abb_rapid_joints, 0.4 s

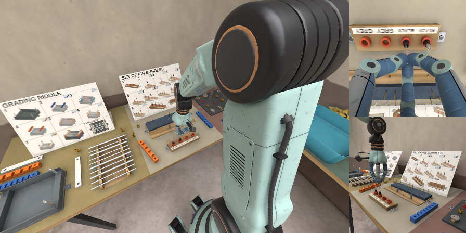R joints 20 5 122 7 44 -75, 344 -121 109, 1 3 -100, 65 76 3, 0, tips 0 -8 146, 6 3 147, -6 4 146. Torso joints 237. Base. Camera 38 160 638, 56 -44 -71, -62 -79 0
MoveAbsJ [20.1,5.5,121.9,7.2,43.7,-74.7], vmax, fine, tool0;
g_MoveTo 0.0;
Set_thumb [0.0,-8.0,146.0];
Set_index [6.1,3.1,146.7];
Set_middle [-6.4,3.5,146.5];
Set_torso [237.5];
Set_base [0.0,0.0,0.0];

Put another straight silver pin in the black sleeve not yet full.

MoveAbsJ [20.0,7.8,122.8,7.6,40.6,-75.2], vmax, fine, tool0;
g_MoveTo 0.4;
Set_thumb [0.0,-3.1,143.4];
Set_index [-0.6,-0.6,142.9];
Set_middle [-0.3,-0.2,142.8];
